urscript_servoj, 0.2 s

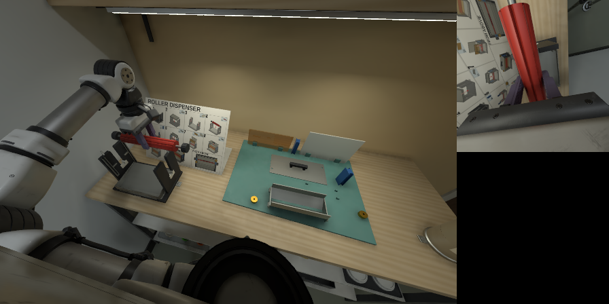R joints -99 103 77 95 75 102 91, 571 388 241, 0 -1 -100, -100 0 0, 38. Torso joints 672. Base. Head 14 46. Camera 248 19 605, 67 17 -72, 24 -97 0
servoj([-1.7244, 1.8058, 1.3437, 1.6531, 1.3042, 1.7722, 1.5869])
rq_move(166)
set_torso([0.672])
set_base([0.000, 0.000, 0.0000])
set_head([0.2434, 0.8041])

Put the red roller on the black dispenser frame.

servoj([-1.7168, 1.7953, 1.3717, 1.5062, 1.3529, 1.7797, 1.7332])
rq_move(255)
